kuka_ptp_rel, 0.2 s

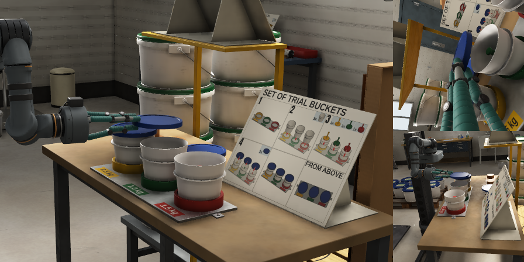R joints 65 29 72 97 -52 -106 74, 393 -550 187, 99 -15 -2, -14 -86 -49, 20. Torso joints 803. Base. Camera -442 -2096 606, 54 80 -25, 83 -56 2

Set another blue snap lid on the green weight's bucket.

PTP_REL {A1 3.21, A2 -1.97, A3 4.38, A4 -8.45, A5 0.07, A6 -1.61, A7 4.87}
GRIP(11.7)
